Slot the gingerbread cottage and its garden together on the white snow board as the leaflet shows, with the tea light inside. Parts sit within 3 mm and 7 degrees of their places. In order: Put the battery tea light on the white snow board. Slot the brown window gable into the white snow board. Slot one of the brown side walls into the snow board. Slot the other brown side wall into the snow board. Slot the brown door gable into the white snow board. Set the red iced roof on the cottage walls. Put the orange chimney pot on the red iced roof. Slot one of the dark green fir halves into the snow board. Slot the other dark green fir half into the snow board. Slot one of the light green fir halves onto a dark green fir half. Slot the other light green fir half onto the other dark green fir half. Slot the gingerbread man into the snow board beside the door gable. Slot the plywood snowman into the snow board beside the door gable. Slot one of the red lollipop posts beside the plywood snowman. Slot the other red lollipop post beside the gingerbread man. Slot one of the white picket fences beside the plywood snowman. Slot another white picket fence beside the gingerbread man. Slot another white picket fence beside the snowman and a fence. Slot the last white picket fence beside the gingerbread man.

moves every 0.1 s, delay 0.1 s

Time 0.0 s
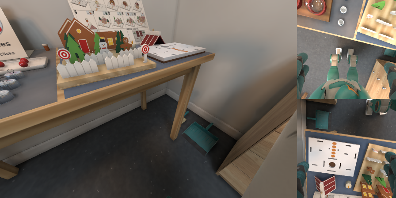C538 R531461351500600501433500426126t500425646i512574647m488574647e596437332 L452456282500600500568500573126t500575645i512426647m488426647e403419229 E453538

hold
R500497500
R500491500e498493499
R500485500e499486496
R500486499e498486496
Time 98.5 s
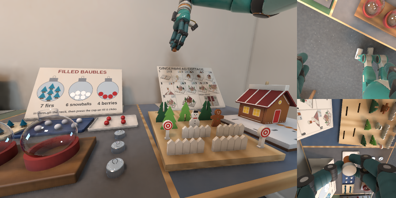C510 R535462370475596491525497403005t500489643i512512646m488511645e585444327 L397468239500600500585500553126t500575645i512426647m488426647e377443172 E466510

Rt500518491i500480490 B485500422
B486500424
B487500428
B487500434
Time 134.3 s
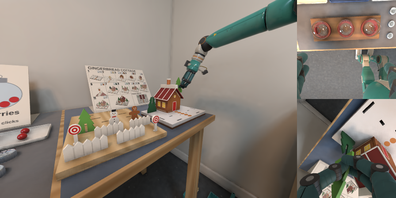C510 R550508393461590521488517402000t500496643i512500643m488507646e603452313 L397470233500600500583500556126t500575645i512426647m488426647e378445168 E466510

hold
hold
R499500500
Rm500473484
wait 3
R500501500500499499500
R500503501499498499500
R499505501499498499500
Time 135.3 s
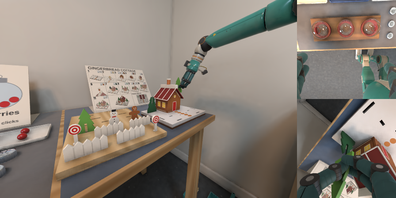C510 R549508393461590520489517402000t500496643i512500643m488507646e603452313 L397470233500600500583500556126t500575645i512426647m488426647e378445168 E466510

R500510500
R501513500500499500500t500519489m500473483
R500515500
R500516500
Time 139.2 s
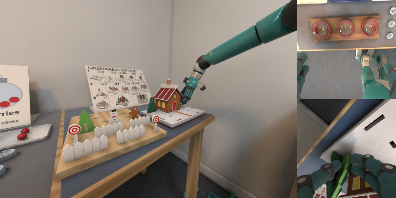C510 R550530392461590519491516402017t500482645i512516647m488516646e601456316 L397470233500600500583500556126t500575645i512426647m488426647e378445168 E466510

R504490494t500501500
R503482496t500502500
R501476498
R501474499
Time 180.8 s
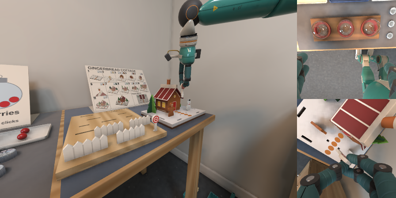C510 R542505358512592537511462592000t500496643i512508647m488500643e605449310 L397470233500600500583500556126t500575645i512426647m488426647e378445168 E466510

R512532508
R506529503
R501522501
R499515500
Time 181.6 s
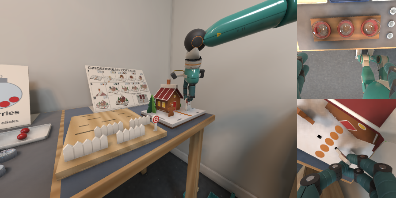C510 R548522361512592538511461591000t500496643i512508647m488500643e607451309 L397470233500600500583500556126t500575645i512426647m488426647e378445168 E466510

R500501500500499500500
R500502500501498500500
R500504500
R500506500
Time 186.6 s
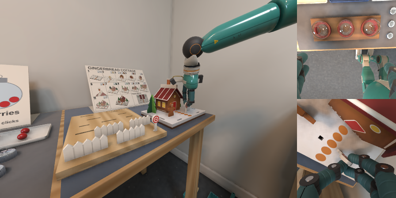C510 R548527362513592537509462592000t500494644i512511647m488502644e605451311 L397470233500600500583500556126t500575645i512426647m488426647e378445168 E466510

Rt500491500i500507499m500510501
Rt500491501i500507499m500512502
Ri500503500m500510502
Rm500506502
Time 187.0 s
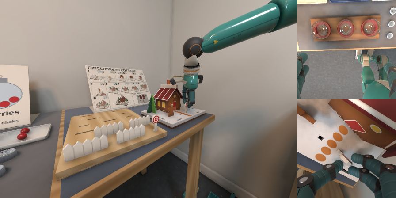C510 R548527362513592537509462592012t500485645i512517646m488512645e605451311 L397470233500600500583500556126t500575645i512426647m488426647e378445168 E466510

hold
Rt500499500
R500499500m500501500
R500494500m500501500
R500486500
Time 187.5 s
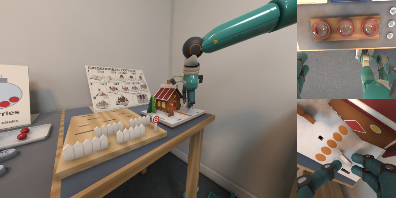C510 R548527362513592537508462592016t500483645i512517647m488516647e605451311 L397470233500600500583500556126t500575645i512426647m488426647e378445168 E466510

R500477500
R500470500
R500467500
R500470500
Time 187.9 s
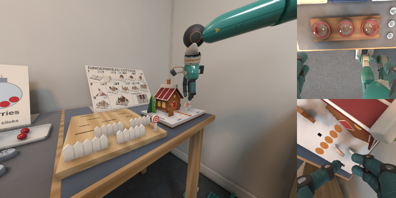C510 R548516362513592537509462592016t500483645i512516647m488516647e606450309 L397470233500600500583500556126t500575645i512426647m488426647e378445168 E466510

R500478500
R501486500
R501493500
hold
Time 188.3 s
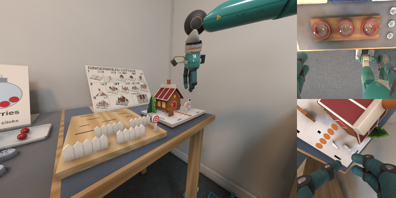C510 R548508362513592537509462592016t500483645i512516647m488516647e607450308 L397470233500600500583500556126t500575645i512426647m488426647e378445168 E466510

hold
hold
R500500500 B496499498
B484496490
B469492480
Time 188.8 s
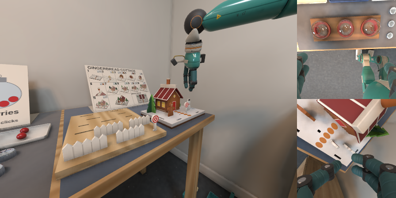C510 R549508361514592536509462592016t500483645i512516647m488516647e607450308 L397470233500600500583500555126t500575645i512426647m488426647e379445167 E466510

B459490474
B459490475
B470493482
B487497492
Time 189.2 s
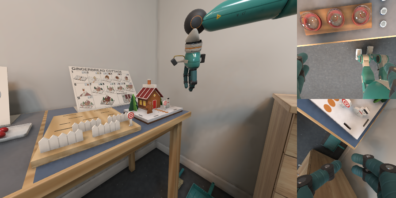C510 R552505364514592537510462592016t500483645i512516647m488516647e607447312 L398467237499600500584500554126t500575645i512426647m488426647e377442173 E466510

hold
hold
hold
hold
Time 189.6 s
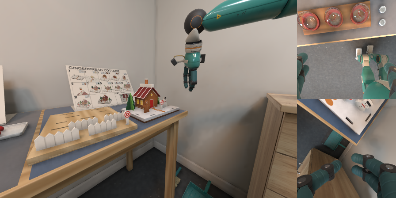C509 R544506365513592537507462592016t500483645i512516647m488516647e605447312 L395468235500600500582500557126t500575645i512426647m488426647e378442169 E466510

hold
hold
hold
R500500500
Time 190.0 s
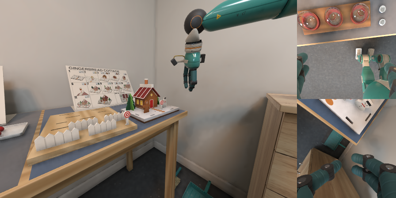C509 R544505365513592537507462592016t500483645i512516647m488516647e604447313 L395468235500600500582500557126t500575645i512426647m488426647e377442169 E466510

hold
hold
R496497498
R490494495
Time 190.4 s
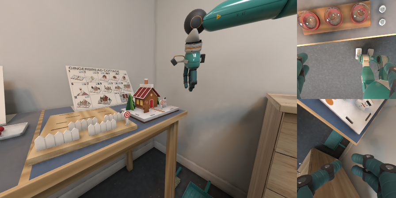C509 R544505365513592537508462592016t500483645i512516647m488516647e604447313 L395468235500600500582500557126t500575645i512426647m488426647e377442169 E466510

R482495491499500501500
R473498488498500502500
R465501484498500502500
R459503480498499502500
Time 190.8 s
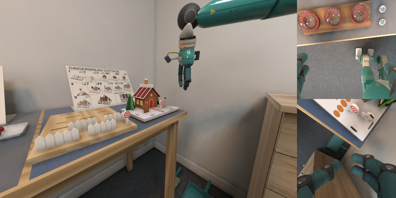C509 R535504361511593535508464593016t500483645i512516647m488516647e600447317 L395468235500600500582500557126t500575645i512426647m488426647e377442169 E466510

R455505478498499502500
R453507478498500502500
R453507478498500502500e462498524
R453507478497499503500
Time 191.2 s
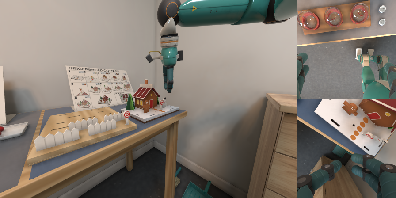C509 R515506351508594533508467594016t500483645i512516647m488516647e587448327 L395468235500600500582500557126t500575645i512426647m488426647e377442169 E466510

R453507478497499503500
R454510477498500502500
R455513478498500502500
R457517480498499503500
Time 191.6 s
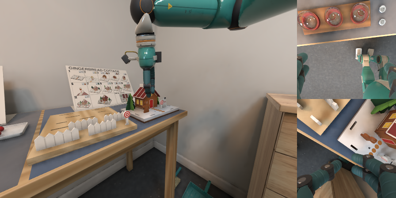C509 R495510341505595530509470595016t500483645i512516647m488516647e568448336 L395468235500600500582500557126t500575645i512426647m488426647e377442169 E466510

R464521483498499503500e464507508
R473523487
R483522492499500501500
R492521496
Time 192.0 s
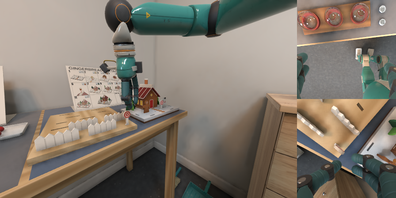C509 R481519334503596527509473596016t500483645i512516647m488516647e551452340 L395468235500600500582500557126t500575645i512426647m488426647e377442169 E466510

R497516498
R499511500
R500506500
hold
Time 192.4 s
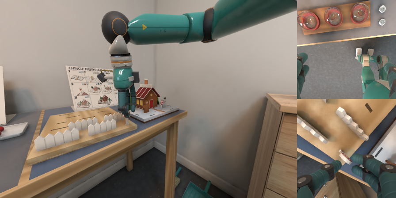C509 R480525334502596527509473596016t500483645i512516647m488516647e548455341 L395468235500600500582500557126t500575645i512426647m488426647e377442169 E466510

hold
R500500500t500503500i500496500m500496500
Rt500504500i500495500m500495500
Ri500495500m500495500
Rt500504501i500495500m500495500
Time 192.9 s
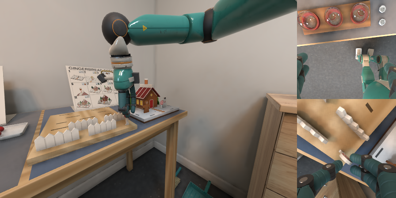C509 R480525334502596527509473596010t500486645i512513647m488513647e548456341 L395468235500600500582500557126t500575645i512426647m488426647e377442169 E466510

Rt500504501i500495500m500495500
Rt500505500i500495500m500495500
Rt500506500i500495500m500495500
Rt500505497i500496498m500496498
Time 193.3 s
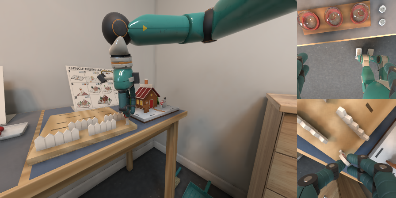C509 R480525334502596527509473596001t500490646i512508647m488507647e548456341 L395468235500600500582500557126t500575645i512426647m488426647e377442169 E466510

Rt500515492i500488494m500489494
Rt500524485i500480488m500483490
R500499500t500525484i500478487m500483490
R500495500t500521488i500479489m500487493
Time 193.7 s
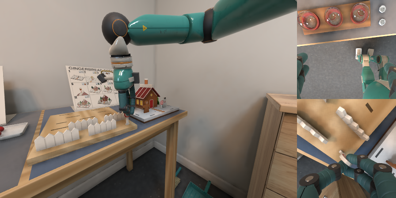C509 R480525334502596527509473596000t500495644i512507646m488500643e548456341 L395468235500600500582500557126t500575645i512426647m488426647e377442169 E466510

R500490500t500514492i500483491m500492496
R501486500t500508496i500487494m500497499
R502482502t500507497i500488495
R506478509m500497499
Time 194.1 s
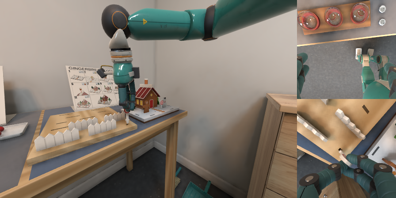C509 R480521334502596527509473596000t500494644i512508646m488500644e549454340 L395468235500600500582500557126t500575645i512426647m488426647e377442169 E466510

R512475517500499501500t500509496
R520477527501499501500
R527481535
R530487540501499500500e536495491
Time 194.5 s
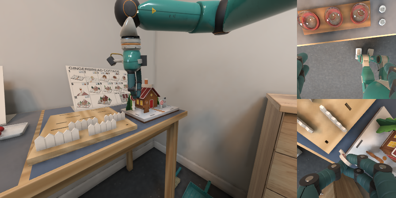C509 R486511343501596528508472596000t500494644i512507646m488501644e557450339 L395468235500600500582500557126t500575645i512426647m488426647e377442169 E466510

R531492542502498501500e535495489
R531497542
R530503540501499500500
R526511535501499500500
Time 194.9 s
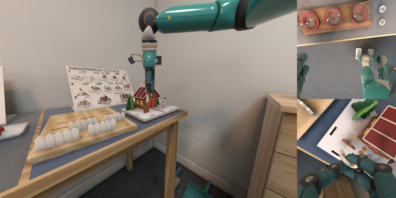C509 R499508361499596529507471595000t500494644i512508646m488501644e572449335 L395468235500600500582500557126t500575645i512426647m488426647e377442169 E466510

R520518527502499501500
R512521516
R506520507
R502516502
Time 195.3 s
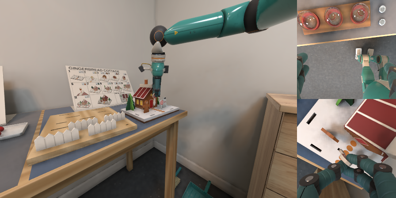C509 R507515371498595531506470595000t500494644i512508646m488501644e579451333 L395468235500600500582500557126t500575645i512426647m488426647e377442169 E466510

R500512501
hold
R500502500i500487494
hold
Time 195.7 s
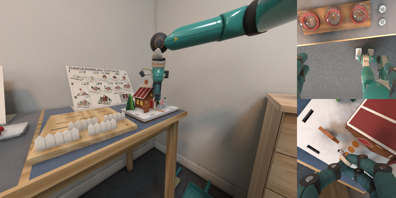C509 R507520371498595531506469595000t500494644i512507646m488501644e579453333 L395468235500600500582500557126t500575645i512426647m488426647e377442169 E466510

hold
R500499500499498499500
R500498501498497498500
R499497501497496497500
R499497501496495496500
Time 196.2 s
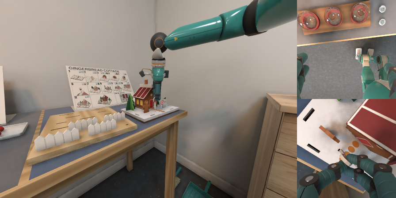C509 R507519372499596530503470595000t500494644i512507646m488501644e578453333 L395468235500600500582500557126t500575645i512426647m488426647e377442169 E466510

R499499501496496496500
hold
R500503501499499499500
R501505500
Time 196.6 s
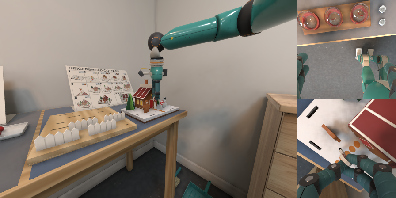C509 R507519372502597525497475597000t500494644i512507646m488501644e576453334 L395468235500600500582500557126t500575645i512426647m488426647e377442169 E466510

hold
hold
hold
R499501500
R499503500
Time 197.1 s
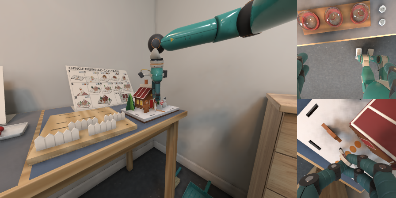C509 R507520372503597525496476597000t500494644i512507646m488501644e576454334 L395468235500600500582500557126t500575645i512426647m488426647e377442169 E466510

R500505500500500499500
R500505501
R500505501
R500504500t500508496i500486493m500496498
